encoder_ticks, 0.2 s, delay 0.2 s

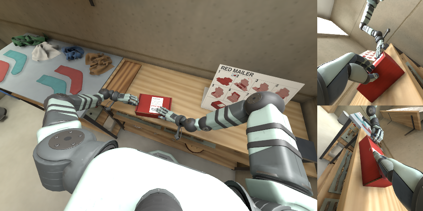R joints 88 7 26 104 -26 28 -86, 379 48 810, 10 22 -97, 42 87 24, 25, tips 47 87 62, 23 121 80, 10 129 84, -12 121 82. L joints 50 59 71 63 -37 -70 -109, 409 272 845, 12 -68 -73, -10 72 -69, 12, tips 13 -27 105, 18 -52 105, 3 -53 105, -10 -52 102. Torso joints 800. Base. Head 18 62. Camera 108 18 1514, 44 14 -88, 30 -95 0
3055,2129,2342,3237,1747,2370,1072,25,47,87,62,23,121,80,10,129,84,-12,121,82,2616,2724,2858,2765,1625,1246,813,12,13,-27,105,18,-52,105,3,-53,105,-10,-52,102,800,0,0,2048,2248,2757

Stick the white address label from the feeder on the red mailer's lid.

3065,2103,2361,3119,1819,2277,1169,10,47,87,63,22,120,81,4,119,95,-15,118,86,2609,2713,2857,2747,1635,1248,813,0,13,-26,105,17,-42,102,4,-39,100,-10,-52,102,798,0,0,2048,2249,2757
